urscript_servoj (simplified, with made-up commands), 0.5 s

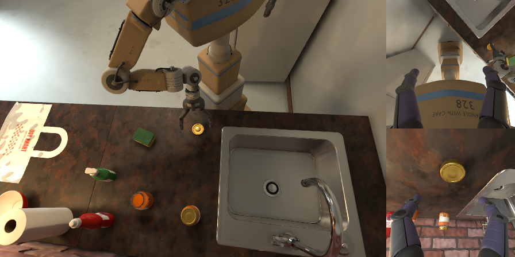R joints -3 59 -46 133 -19 -88 30, 262 -377 79, 44 -34 -83, 62 79 0, 116, tips 0 -67 146, 0 66 146. L joints 155 -14 -111 79 -60 69 -80, 284 -17 490, 0 0 -100, 0 -100 0, 126, tips 0 75 146, 0 -74 147. Torso joints 700. Camera 564 -534 879, -35 16 -92, 63 77 -10
right: servoj([-0.0575, 1.0346, -0.8028, 2.3266, -0.3328, -1.5332, 0.5199])
right: rq_move(20)
right: set_thumb([0.000, -0.067, 0.146])
right: set_index([0.000, 0.066, 0.146])
left: servoj([2.7120, -0.2455, -1.9437, 1.3753, -1.0434, 1.2063, -1.3944])
left: rq_move(0)
left: set_thumb([0.000, 0.075, 0.146])
left: set_index([0.000, -0.074, 0.147])
set_torso([0.700])

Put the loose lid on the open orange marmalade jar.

right: servoj([-0.0406, 0.8269, -0.8802, 2.3328, -0.3026, -1.8214, 0.6246])
left: servoj([2.7147, -0.2495, -1.9461, 1.3697, -1.0430, 1.2114, -1.3958])
